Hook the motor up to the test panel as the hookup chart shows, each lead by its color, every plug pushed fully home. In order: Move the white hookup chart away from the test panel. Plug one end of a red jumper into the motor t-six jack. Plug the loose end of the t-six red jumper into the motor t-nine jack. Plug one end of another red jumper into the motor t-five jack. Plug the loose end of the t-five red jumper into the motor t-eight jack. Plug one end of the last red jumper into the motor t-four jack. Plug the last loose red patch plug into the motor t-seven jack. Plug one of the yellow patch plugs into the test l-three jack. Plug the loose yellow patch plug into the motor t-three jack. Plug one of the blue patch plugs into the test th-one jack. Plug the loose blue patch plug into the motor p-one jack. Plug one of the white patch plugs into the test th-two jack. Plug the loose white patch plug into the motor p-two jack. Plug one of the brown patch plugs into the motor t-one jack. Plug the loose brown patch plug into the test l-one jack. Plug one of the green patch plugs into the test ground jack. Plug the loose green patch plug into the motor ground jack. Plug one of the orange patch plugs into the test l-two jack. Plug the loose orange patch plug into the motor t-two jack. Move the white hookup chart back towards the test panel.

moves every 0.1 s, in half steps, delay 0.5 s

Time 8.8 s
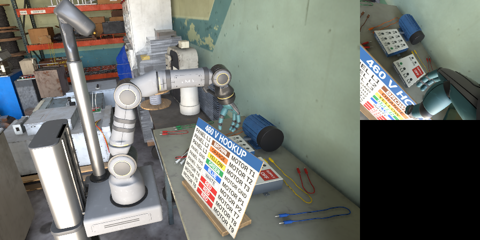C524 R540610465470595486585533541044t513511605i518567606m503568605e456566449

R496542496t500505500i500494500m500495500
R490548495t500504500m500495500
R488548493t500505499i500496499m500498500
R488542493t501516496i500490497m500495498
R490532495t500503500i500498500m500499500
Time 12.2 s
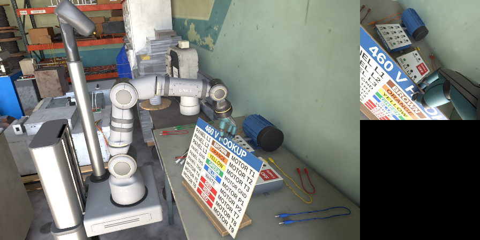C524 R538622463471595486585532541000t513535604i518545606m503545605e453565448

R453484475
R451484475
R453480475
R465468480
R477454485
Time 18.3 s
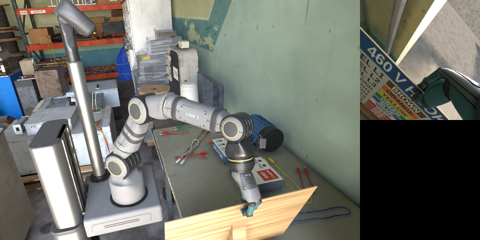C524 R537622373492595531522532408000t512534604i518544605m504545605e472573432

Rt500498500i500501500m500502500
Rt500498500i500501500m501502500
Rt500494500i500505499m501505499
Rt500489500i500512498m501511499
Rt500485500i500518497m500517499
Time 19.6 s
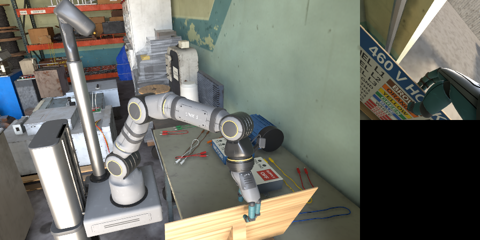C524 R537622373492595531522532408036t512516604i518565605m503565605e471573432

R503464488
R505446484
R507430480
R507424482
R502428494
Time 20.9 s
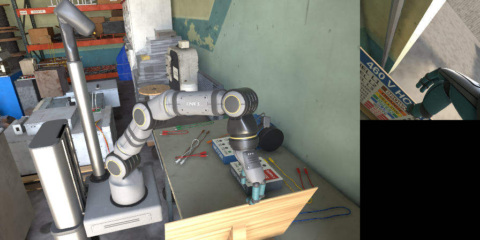C524 R537604373492595531522532408036t512515604i518564605m503564605e474575429

R461454526
R477472515
hold
hold
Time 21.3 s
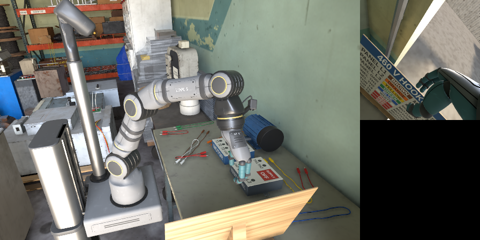C524 R530595382493595531522532408036t512515604i518564605m503564605e465570435

hold
hold
hold
hold
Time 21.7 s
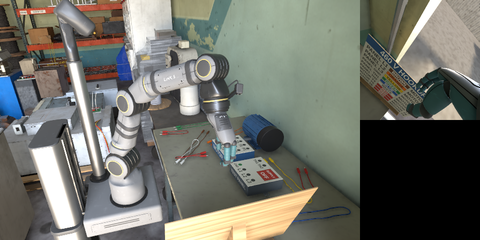C524 R524588386493595532522533408036t512515604i518564605m503564605e461568437

R502500500
R504502500
hold
hold
R502500500
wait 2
R502514500500498498500
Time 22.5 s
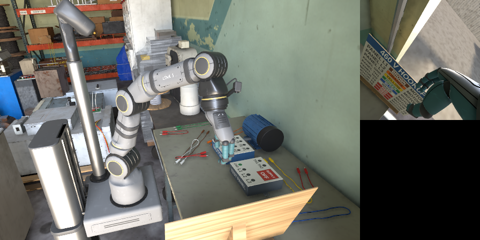C524 R524588386492594532522533408036t512515604i518564605m503564605e461568437

R502532502498496496500
R509560510498492492500
R515580523497486488500
R533590548499482482500
R550588573499478478500
R570576600499478476500
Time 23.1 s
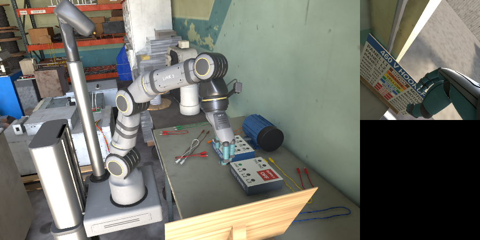C524 R524590386493595532523533408036t512515604i518564605m503564605e460568437

R585562621499476476500
R594550633501476476500
R600544639503474478500
R600540641503474478500
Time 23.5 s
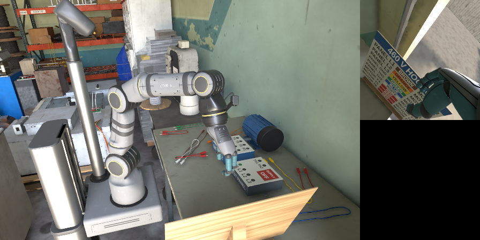C524 R528602391498595530532530410036t512515604i518564605m503564605e453566441

R602540642505474478500
R602540642505474476500
R600540643507474476500
R600540641507474476500
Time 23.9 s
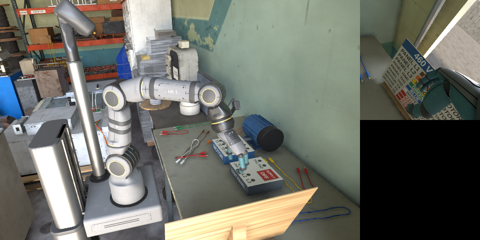C524 R541611410505595530547524415036t512515604i518564605m503564605e451565444

R602540640509474477500
R602540640509474477500
R602540640511474477500
R602542640511472477500
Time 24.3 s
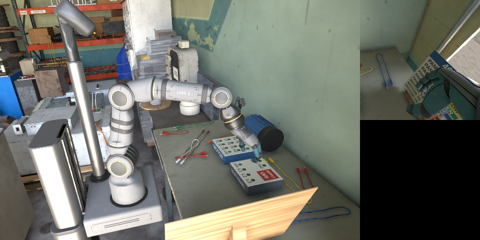C524 R557617431512594533560520423036t512515604i518564605m503564605e455566445

R602542638511472477500
R604542638513472477500
R604540638513472477500
R604542638515472479500e597572521
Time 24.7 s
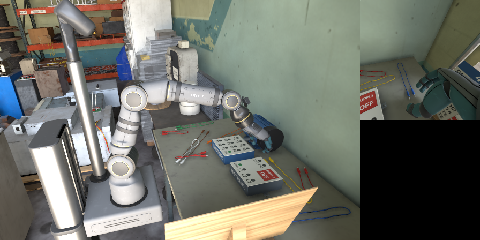C524 R572623452517591539572515432036t512515604i518564605m503564605e465568448

R602546635515472479500
R595558623517472479500
R584570607517472479500
R565586580517472481500
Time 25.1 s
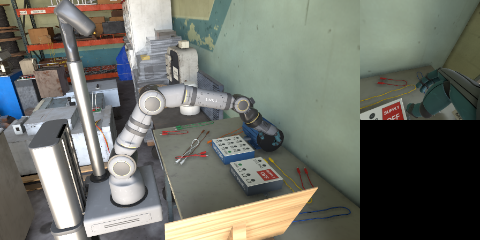C524 R587629474521586547583510445036t512515604i518564605m503564605e478575451

R547594553517476483500
R530588528513480487500
R517572511509486489500
R508546502
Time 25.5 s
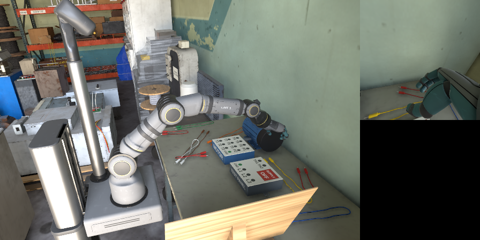C524 R602637494521580556591505458036t512515604i518564605m503564605e492588455

R502524498504496496500
hold
hold
hold
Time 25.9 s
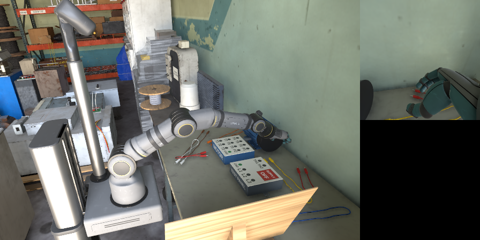C524 R608650501519574564595501470036t512515604i518564605m503564605e500599453

hold
R500500498
hold
R500500496
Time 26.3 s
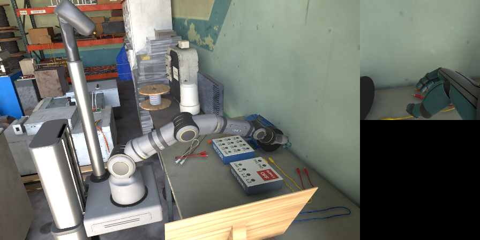C524 R608653501520573565596500471036t512515604i518564605m503564605e501601451

hold
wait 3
Ri500501500
Rt500494501i499507501m500491496
Rt500485502i497516501m501481483
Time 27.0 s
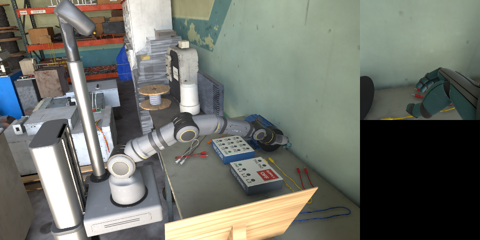C524 R608653501520573565596500471036t512515604i518564605m503564605e501601451

Rt500478500i496522499m501475467
Rt500480498i496518497m502482463
Rm501491477
hold
Rm500500495
hold
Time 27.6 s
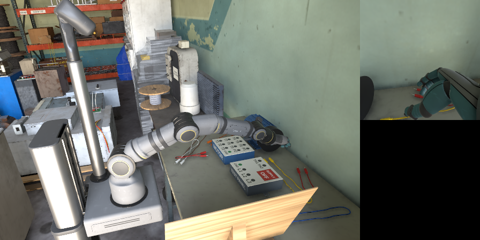C524 R608653501520573565596500471048t512501606i515579607m504545589e501601451

B503497500
B510487500
B520474500
B528463500
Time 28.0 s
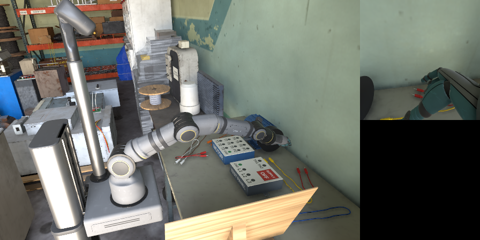C524 R608653501520573565596500471060t512490603i513589604m505536565e501601451

B532459500
B531460500
R498500502 B526467500
B516478500
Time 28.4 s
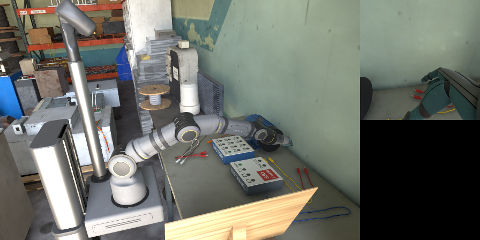C524 R612652498520573565596499471061t512489603i513589604m505537562e506601447

hold
R492496504500500500500
hold
hold
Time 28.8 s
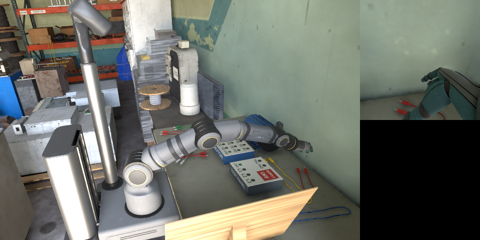C524 R628653484520573565596500471061t512489603i513589604m505537562e521601435

hold
hold
R500498498
hold
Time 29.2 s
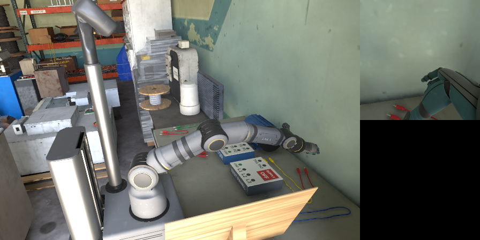C524 R630653483520573565596500471061t512489603i513589604m505537562e523601433

hold
hold
hold
hold
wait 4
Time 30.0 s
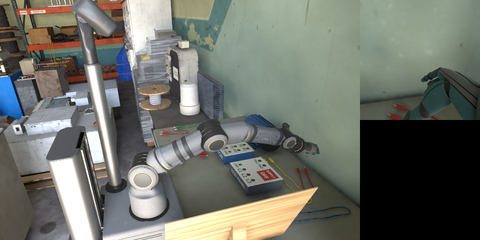C524 R630653483519573565596500471061t512489603i513589604m505537562e523601433

hold
hold
hold
hold
R500500500
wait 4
R500514498t501508501i500492500
R502536498500502500500t501511498i500485493
R506574498t500514493i500484489
R508606500500504500500t500513488i500488488
R508630502500504500500t500511489i501490493
R506638504500504500500t500510492i500497497
R505630510500504500500t500504496i500497499
R505616514i500498500
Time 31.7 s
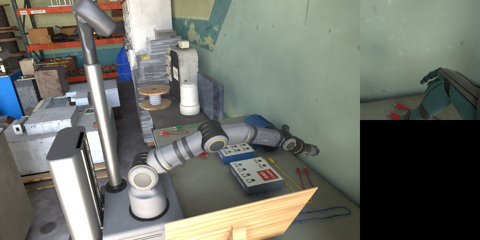C524 R630657483520573565596500471042t513500602i513574599m505537562e524603433

R505598514t500501500i500499500
R503582512t500505500i500496499m500500499
R503562510t500501500i500499500m500499500
R502544506t500502499i500496499
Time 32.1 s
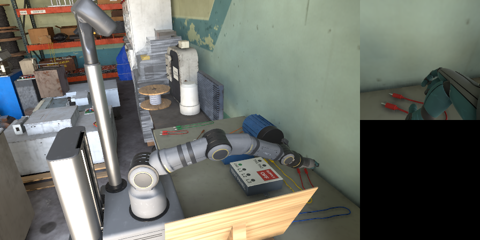C524 R631677483521573565595501469026t513513591i513566592m505537562e528614435

R500526502t501506499i501492498m500500498
Rt500499500i500499500m500501500
Rt500499501i499503501
hold
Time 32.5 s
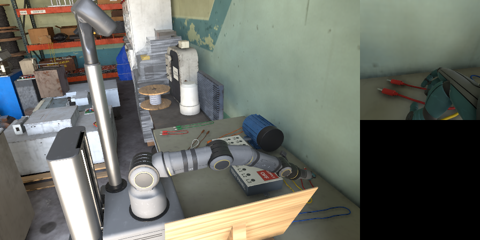C524 R632690486521573565595500469022t513515591i514563591m505537562e529625438

Rt500499500m500500501
Ri500501500
hold
Rt500502500i500498500
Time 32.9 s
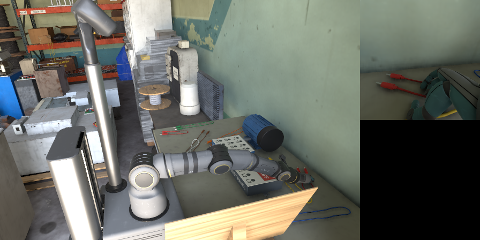C524 R632694486521573565595500468018t513517590i514559590m505537561e529628438

Rt501504500i501495500
hold
Rt500504500i500495500
Rt500503500i500495500
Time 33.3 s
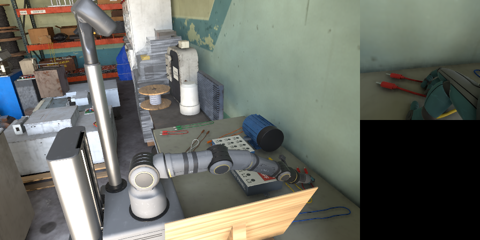C524 R632694486521573565595500468022t514516590i513563592m505537562e529628438

Ri501495500
Rt500502500i501495500
Rt500503500i501495500
Rt500504500i500495500
Rt500504500i500495500
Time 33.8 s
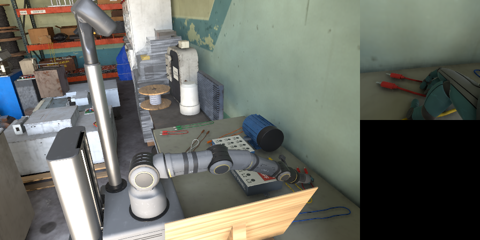C524 R632694486521573565595500468015t514520591i514557592m505537562e529628438

Rt500504500i500495500
Rt500504500i501495500
Ri501495500
Rt500503500i501495500
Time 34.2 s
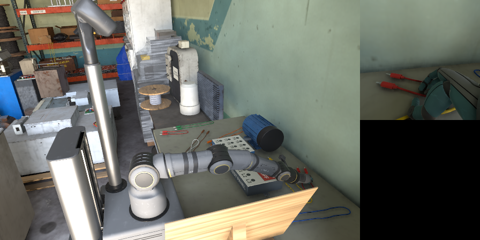C524 R632694486521573565595500468009t514523591i515551592m505537562e529628438

Rt500504500i500495499
Rt500504500i500495499
Rt500505499i501496498
Rt500505500
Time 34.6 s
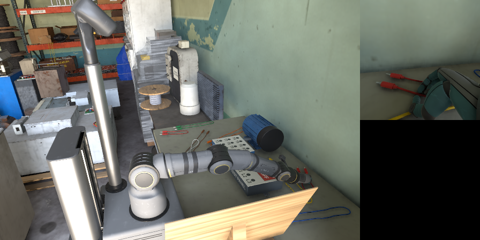C524 R632694486521573565595500468002t515527591i516546592m505537562e529628438

Rt500505500
Rt500505499i500498499
Rt500506499
Rt500506499
